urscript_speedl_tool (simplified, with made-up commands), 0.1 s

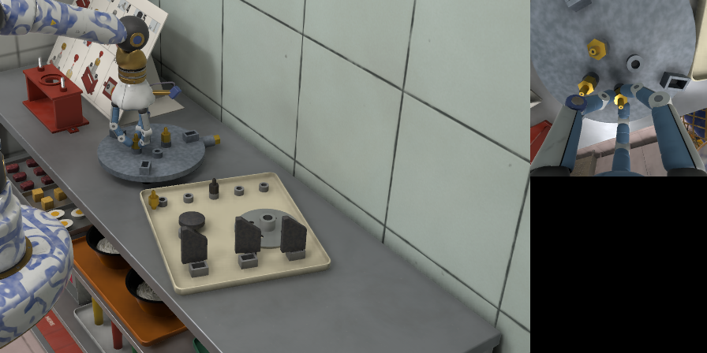R -252 973 1706, -1 100 0, -40 0 -92, 14, tips 0 -13 146, 18 1 146, -5 13 145. Base. Camera 1040, 2 53 85, 100 -4 0

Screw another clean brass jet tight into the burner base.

speedl(in_tool([-0.026, 0.005, 0.006, -0.01, -0.03, -2.31]), a=5)
rq_move(255)
set_thumb([0.000, 0.000, 0.000])
set_index([0.014, -0.012, 0.003])
set_middle([0.000, 0.000, 0.000])
set_base([0.003, -0.001, -0.02])
